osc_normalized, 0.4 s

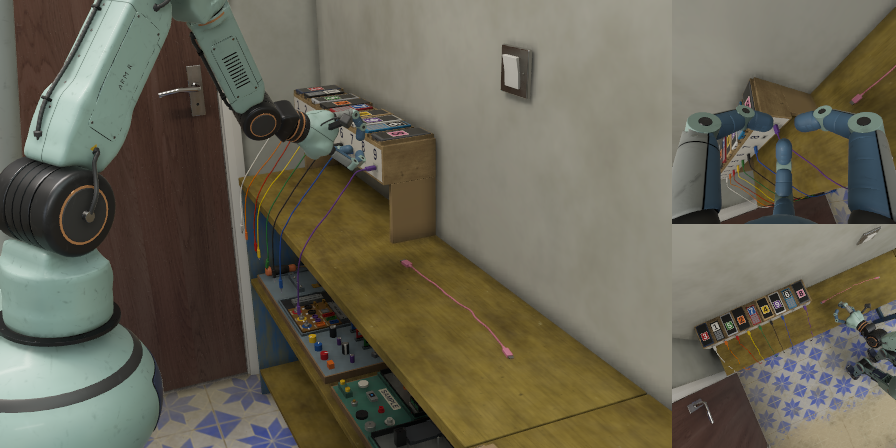R 571 283 1033, 88 17 -44, -45 -1 -89, 26, tips 0 -21 133, 18 10 132, -18 10 132. Base. Camera -75 -1033 1460, 38 85 -37, 90 -43 -5

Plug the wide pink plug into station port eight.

[0.000, 0.000, 0.000, 0.000, 0.000, 0.000, 0.64, 0.000, 0.000, 0.000, 0.000, 0.000, 0.000, 0.000, 0.000, 0.000, 0.211, -0.390, 0.000]
